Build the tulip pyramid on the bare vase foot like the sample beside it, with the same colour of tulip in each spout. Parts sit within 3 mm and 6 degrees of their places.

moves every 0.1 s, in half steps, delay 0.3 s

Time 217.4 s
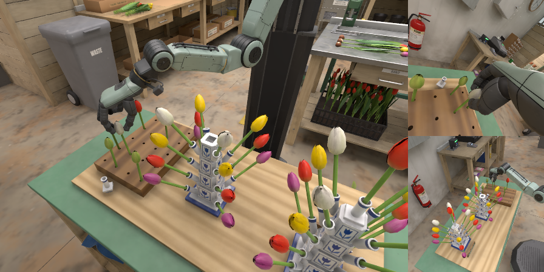C541 R430610391484599496405483472021t520536648i531577649m508575649r487549572e537575454

R540474488499498508500
R564470481502498512500
R582464477503500513500
R591458475501498514500
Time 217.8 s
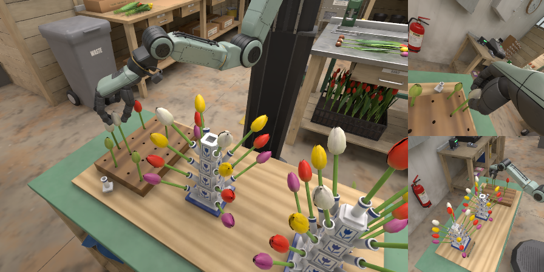C541 R432602390482598496406482472021t520536648i531577649m508575649r487549572e537575453

R593456475501498514500
R596454475501498514500
R595452477501498514500
R593450478501496514500
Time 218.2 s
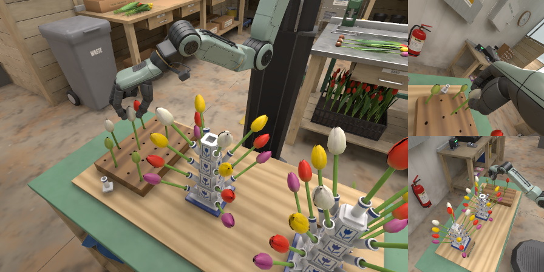C541 R448594386472596496408472471021t520536648i531577649m508575649r487549572e549579456

R593448478500496513500
R593448478500496513500
R592446479500496513500
R588442482499494514500
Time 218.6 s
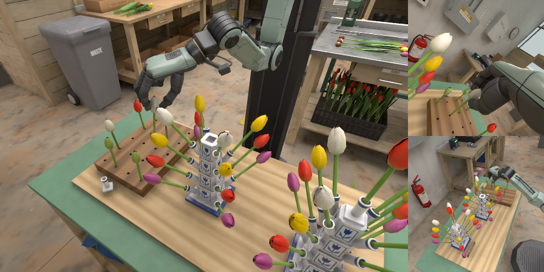C541 R468583381461592496413462469021t520536648i531577649m508575649r487549572e559582459

R587440483499494514500
R587442483497492513500
R588442482496490511500
R592450479494490508500
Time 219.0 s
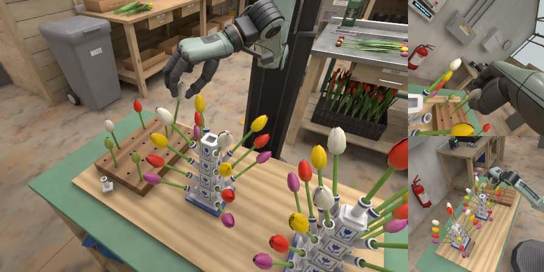C541 R488570377451587493419452467021t520536648i531577649m508575649r487549572e566583461

R595460477494492505500
R597476470494492502500
R596492462
R584506464499496498500
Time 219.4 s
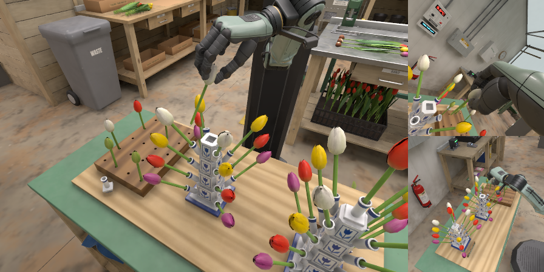C541 R508558373444582487426444464021t520536648i531577649m508575649r487549572e570583460

R569512467499496498500
R543512477498498501500
R524510488
R511506494500498500500
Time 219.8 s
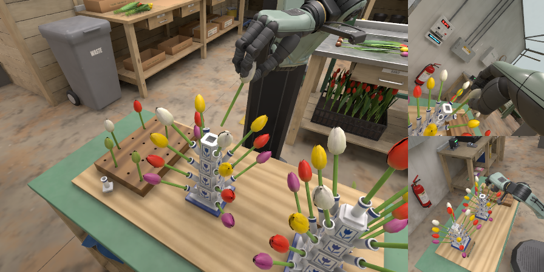C541 R528555366444581482428441463021t520536648i531577649m508575649r487549572e575582457

hold
hold
hold
hold
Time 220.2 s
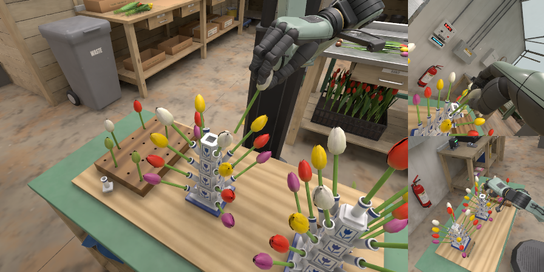C541 R534557363443580481429440462021t520536648i531577649m508575649r487549572e576582456

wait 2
R500504500501500504500
R498510501501500507500
R497514503501502507500
R496514501499502506500t499504499i500499500m500497499r500501499
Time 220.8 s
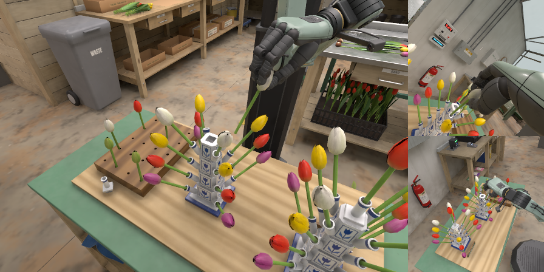C541 R534557362443580481429440462021t520536648i531577649m508575649r487549572e576582456

R493516498
R492516499
R492516499
R493514498
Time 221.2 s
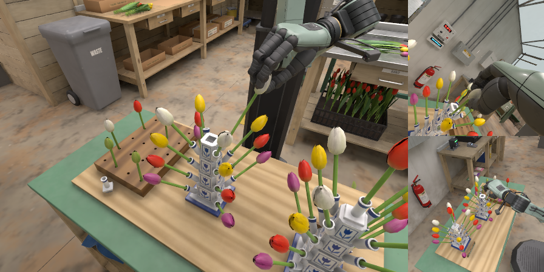C541 R533560363439577481432437462021t519536648i531577649m508575649r487550571e576583459

hold
R500502500
hold
hold
